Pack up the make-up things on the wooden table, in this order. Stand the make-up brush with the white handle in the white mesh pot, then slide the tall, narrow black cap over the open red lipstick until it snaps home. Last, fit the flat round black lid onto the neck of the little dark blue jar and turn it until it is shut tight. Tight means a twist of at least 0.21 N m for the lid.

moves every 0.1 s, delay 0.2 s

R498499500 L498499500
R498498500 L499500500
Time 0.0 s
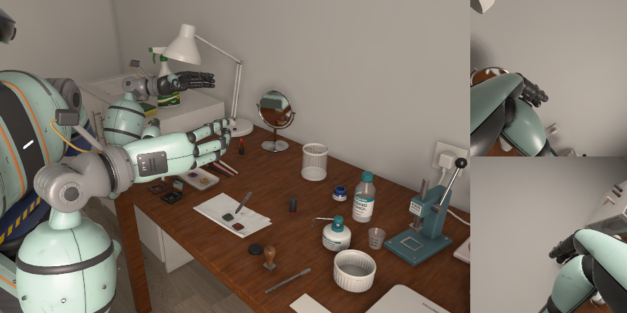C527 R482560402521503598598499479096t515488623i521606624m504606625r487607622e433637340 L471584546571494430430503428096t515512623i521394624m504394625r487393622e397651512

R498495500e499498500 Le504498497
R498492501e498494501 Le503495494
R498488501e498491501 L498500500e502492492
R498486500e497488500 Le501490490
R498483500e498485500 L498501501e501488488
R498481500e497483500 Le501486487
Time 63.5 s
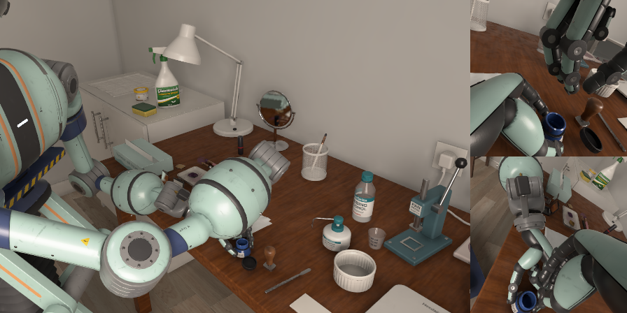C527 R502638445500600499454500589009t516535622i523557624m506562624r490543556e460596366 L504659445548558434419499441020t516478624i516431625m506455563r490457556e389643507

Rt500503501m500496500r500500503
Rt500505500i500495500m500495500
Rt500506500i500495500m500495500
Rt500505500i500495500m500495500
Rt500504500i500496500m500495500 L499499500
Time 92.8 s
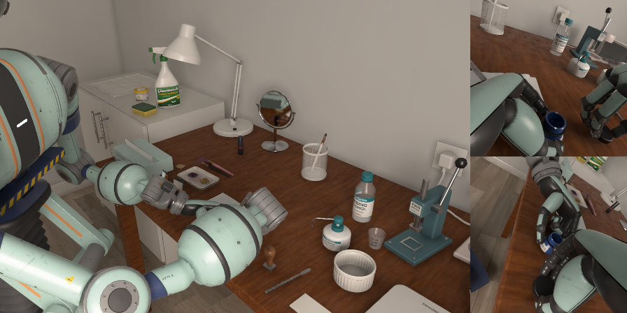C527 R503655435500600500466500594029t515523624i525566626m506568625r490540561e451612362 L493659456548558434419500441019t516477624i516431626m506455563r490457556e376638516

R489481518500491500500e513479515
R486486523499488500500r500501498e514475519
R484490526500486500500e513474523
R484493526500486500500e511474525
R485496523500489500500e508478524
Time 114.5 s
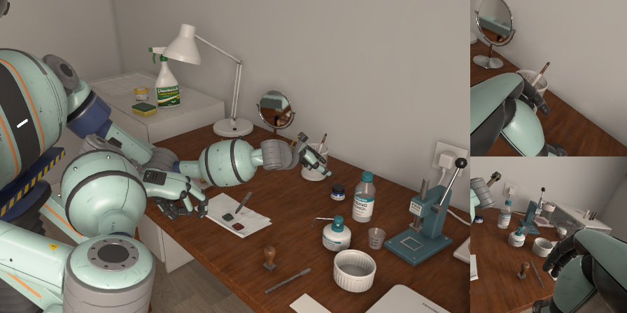C527 R474616422526594522596476490042t515518624i524575625m506575625r490541566e461580337 L563634504582557504504500400037t515489624i515418626m506456574r490460566e444628492

L497493500
hold
hold
hold
hold
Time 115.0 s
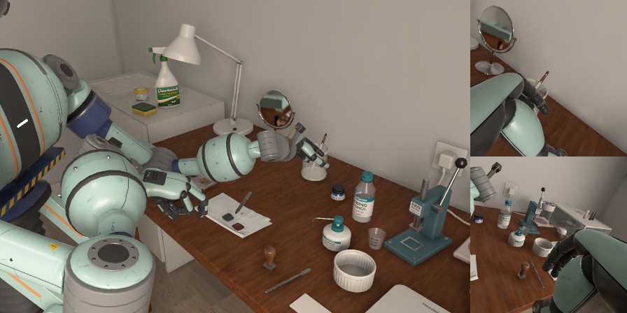C527 R474616422526594522596476490042t515518624i524575625m506575625r490541566e461580337 L562630505582557504504500400037t515489624i515418626m506456574r490460566e444628493

hold
hold
hold
hold
hold
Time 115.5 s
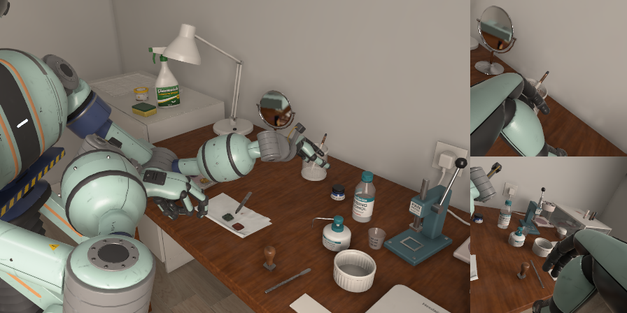C527 R474616422526594522596476490042t515518624i524575625m506575625r490541566e461580337 L562630504582557504504501400037t515489624i515418626m506456574r490460566e444628493

done
